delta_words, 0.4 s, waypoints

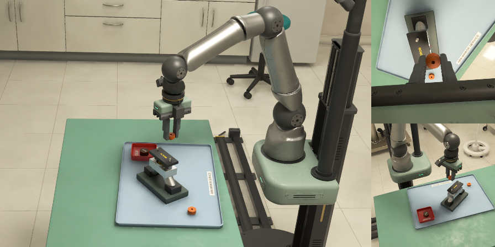R 10 916 1632, 0 100 0, 84 0 55, 25. Camera 1106, 3 47 88, 100 -6 0

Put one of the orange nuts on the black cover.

R left 36 away 1 ccw 33 close 25
